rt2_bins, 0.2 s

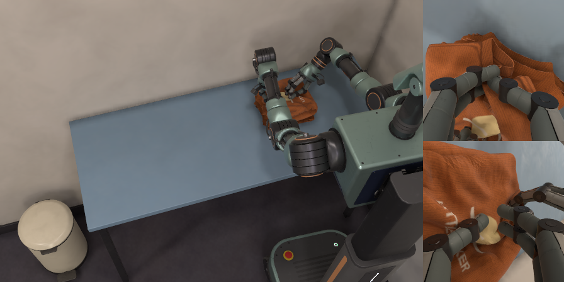R 573 64 114, -28 67 -69, -5 70 71, 10, tips 0 -14 146, 12 12 147, -12 13 147. L 563 158 90, -20 -12 -97, 87 43 -23, 0, tips 0 1 141, 12 -1 143, -12 -11 146. Base. Camera -533 661 1616, 53 -13 -84, -22 -97 1

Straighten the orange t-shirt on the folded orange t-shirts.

0 127 130 121 128 128 128 235 128 128 128 128 128 128 128 128 128 128 128 128 128 128 128 255 128 128 128 128 128 128 128 128 128 128 128 128
